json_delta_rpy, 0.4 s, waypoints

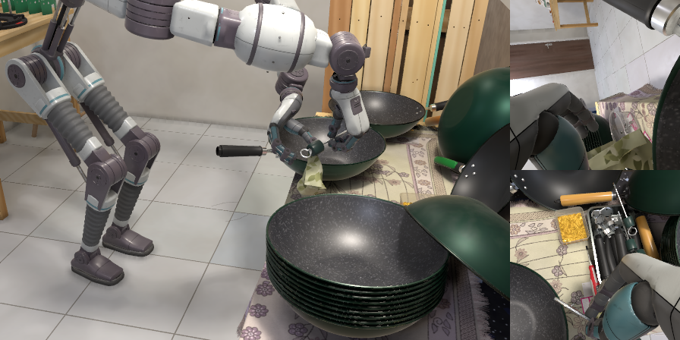R 906 -125 769, -52 38 -76, 72 -28 -63, 0, tips 21 48 153, 30 67 155, 5 68 155. L 822 -142 712, 77 -40 -50, 46 89 0, 70, tips 21 -13 153, 30 -103 155, 6 -103 154. Base. Camera 1251 -1411 1347, -36 81 -46, 91 42 2

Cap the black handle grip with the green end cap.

{"right": {"position": {"x": 0.0, "y": 0.0, "z": 0.1}, "rotation": {"roll": -0.1, "pitch": 0.0, "yaw": 0.0}, "thumb": {"thumb_x": 3.9, "thumb_y": 23.9, "thumb_z": -9.0}, "index": {"index_x": -0.3, "index_y": -14.5, "index_z": -6.1}, "middle": {"middle_x": 0.8, "middle_y": -8.9, "middle_z": -4.1}}, "left": {"position": {"x": 7.1, "y": -4.0, "z": -6.6}, "grip": 0.53, "thumb": {"thumb_x": 0.0, "thumb_y": -6.0, "thumb_z": 0.0}, "index": {"index_x": 0.0, "index_y": 3.5, "index_z": 0.0}, "middle": {"middle_x": 0.0, "middle_y": 3.5, "middle_z": 0.0}}, "base": {"forward": 0.0, "left": -0.1, "turn_left": 0.0}}
